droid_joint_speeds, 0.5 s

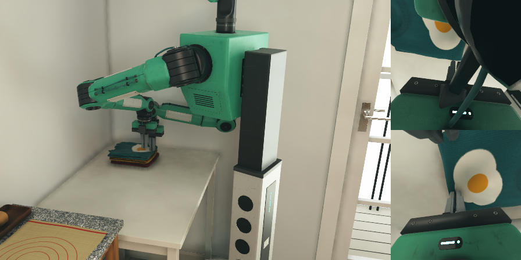R joints 21 15 -37 93 25 -100 -77, 526 -128 843, 0 0 -100, 91 41 0, 4. L joints 70 13 -104 92 68 -74 19, 490 -28 896, 0 1 -100, -91 -41 -1, 4. Torso joints 800. Base. Camera -705 1300 1586, 53 -78 -32, -82 -57 3

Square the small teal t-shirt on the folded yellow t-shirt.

[0.02, 0.01, 0.02, 0.08, 0.03, -0.09, 0.02, 0.91, 0.00, -0.01, 0.00, -0.01, 0.00, 0.00, 0.00, 0.94, 0.000, 0.000, 0.000, 0.000]
